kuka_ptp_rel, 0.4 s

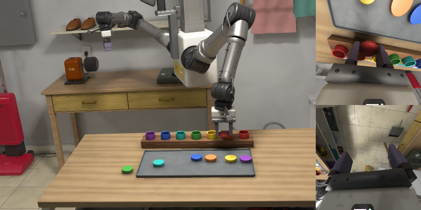R joints 125 51 -101 109 -64 98 -123, 453 -251 330, 0 0 -100, 0 -100 0, 94. L joints 26 139 -91 120 123 -31 35, 54 638 90, 1 0 -100, 96 -29 0, 43. Torso joints 341. Base. Camera 546 2113 763, -14 -93 -33, -98 18 -8

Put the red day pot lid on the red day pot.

R: PTP_REL {A1 -0.06, A2 -0.08, A3 -0.01, A4 -0.08, A5 -0.06, A6 -0.08, A7 -0.02}
L: PTP_REL {A1 3.52, A2 7.10, A3 -11.90, A4 3.31, A5 3.07, A6 3.28, A7 -13.07}
L: GRIP(38.0)
